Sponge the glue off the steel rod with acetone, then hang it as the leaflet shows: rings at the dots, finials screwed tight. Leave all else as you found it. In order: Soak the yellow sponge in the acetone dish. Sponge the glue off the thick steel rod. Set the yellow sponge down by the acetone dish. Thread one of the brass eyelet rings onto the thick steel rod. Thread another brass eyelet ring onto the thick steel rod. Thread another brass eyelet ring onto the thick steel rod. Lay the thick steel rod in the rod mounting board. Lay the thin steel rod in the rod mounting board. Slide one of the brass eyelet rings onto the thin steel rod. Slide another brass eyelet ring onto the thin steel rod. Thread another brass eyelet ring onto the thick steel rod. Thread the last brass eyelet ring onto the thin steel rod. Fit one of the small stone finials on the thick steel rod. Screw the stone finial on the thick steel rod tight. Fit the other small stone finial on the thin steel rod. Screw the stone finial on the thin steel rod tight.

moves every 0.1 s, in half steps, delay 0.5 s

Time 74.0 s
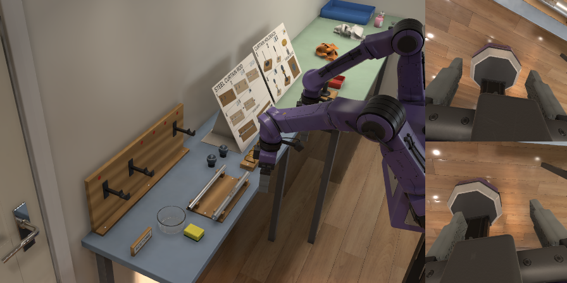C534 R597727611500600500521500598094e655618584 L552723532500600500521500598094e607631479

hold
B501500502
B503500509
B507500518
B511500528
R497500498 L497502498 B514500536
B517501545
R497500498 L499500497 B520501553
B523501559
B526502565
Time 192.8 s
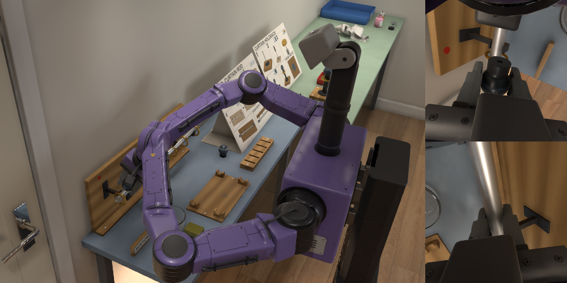C534 R452733540467593517417463542021e538664578 L447717511458588521579547460039e489689420

hold
hold
L492506494
L482514483
L466526468
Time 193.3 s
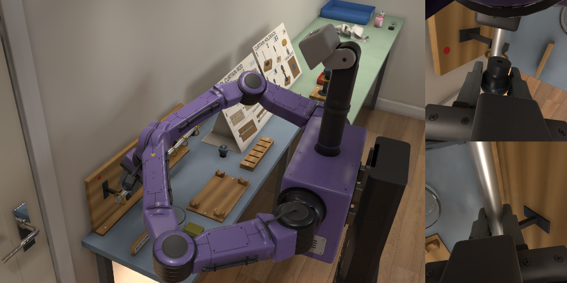C534 R452733540467593517417463542021e538664578 L447717511458588521579547460039e489689420

L452538453
L442548446
L441554448
L447556467e509530487
L458556487
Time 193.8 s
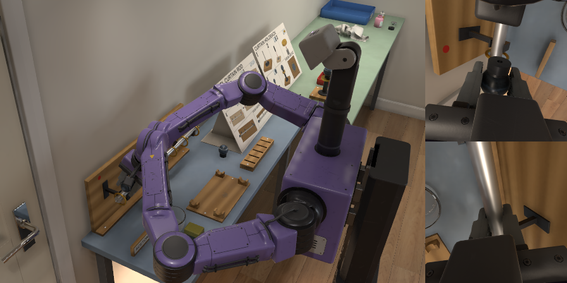C534 R452733540467593517417463542021e538665578 L446718510458588521579547460039e490689420

L475546505
L487532513
L495518511
hold
hold
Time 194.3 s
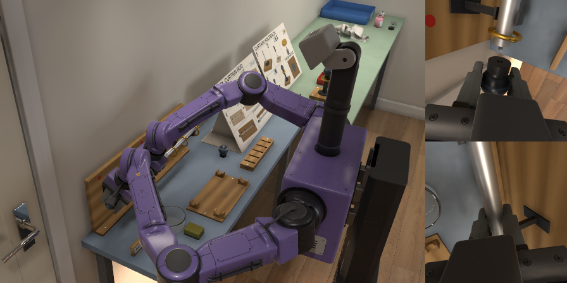C534 R452733540467593517417463542021e538665578 L435728501459588521579547460039e492693414

hold
L502498501
L502498504
L506498506
L506498509
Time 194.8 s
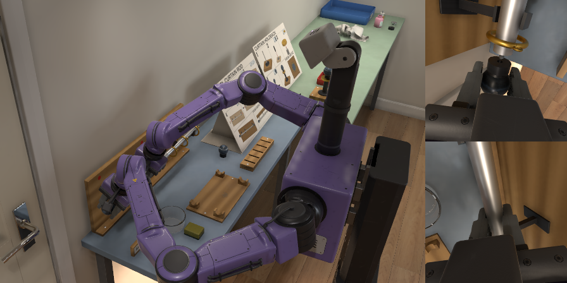C534 R452733540467593517417463542021e538664578 L432733502458588521579547460039e492697416

L506498509
L503498509
L504500508
L503500507
L503500507
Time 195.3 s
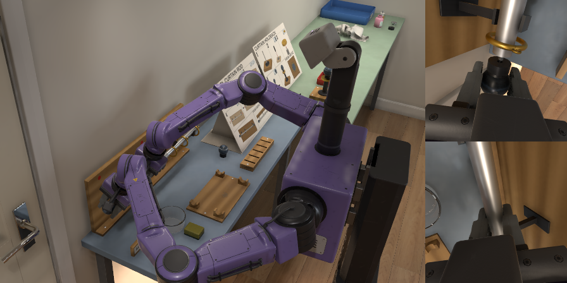C534 R452733540467593517417463542021e538664578 L433733503458588521579547460039e492696416

hold
hold
L500500500
hold
hold
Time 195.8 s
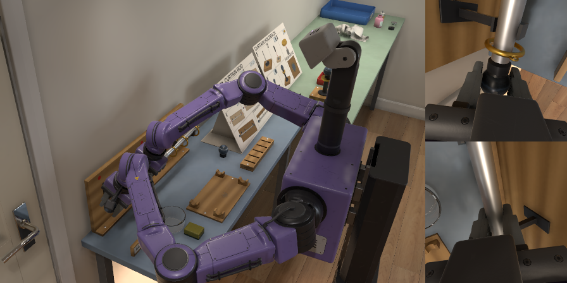C534 R452733540467593517417463542021e538664578 L433733504458588521579547460039e491696417

hold
L500500500500500500513
hold
hold
hold
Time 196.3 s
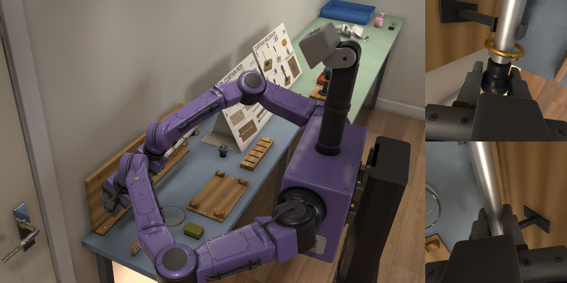C534 R452733540467593517417463542021e538664578 L433733504458588521579547460039e491696417

hold
hold
hold
L499504502498500496500
L497510501495500489500
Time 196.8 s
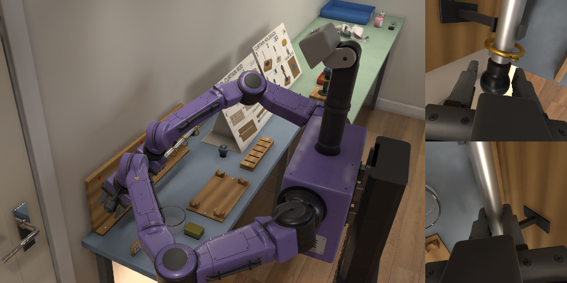C534 R452733540467593517417463542021e538664578 L434733504458588521579547460052e491696417

L496514499493500486500
L494516498491500484494
L491510499493500488500
L486504503
L484508506
